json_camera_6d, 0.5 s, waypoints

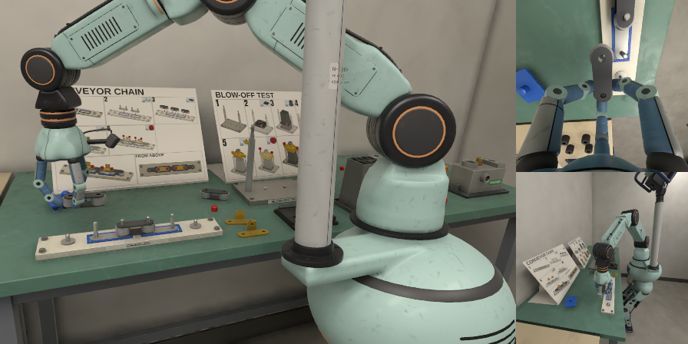R -375 54 745, -3 95 32, -19 31 -93, 21, tips 0 -18 145, 18 10 146, -15 9 145. Base. Camera 394, 7 -95 -31
{"arm": {"position": [-0.375, 0.054, 0.745], "rotation": [0.982, 0.091, -0.165, -0.186, 0.312, -0.932], "gripper": 0.021, "thumb": [0.000, -0.018, 0.145], "index": [0.018, 0.010, 0.146], "middle": [-0.015, 0.009, 0.145]}, "base": [0.000, 0.000, 0.000]}

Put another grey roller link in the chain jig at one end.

{"arm": {"position": [-0.376, 0.063, 0.733], "rotation": [0.994, 0.063, -0.093, -0.108, 0.315, -0.943], "gripper": 0.006, "thumb": [0.000, 0.002, 0.135], "index": [-0.011, -0.005, 0.127], "middle": [0.010, -0.005, 0.128]}, "base": [0.000, 0.000, 0.000]}
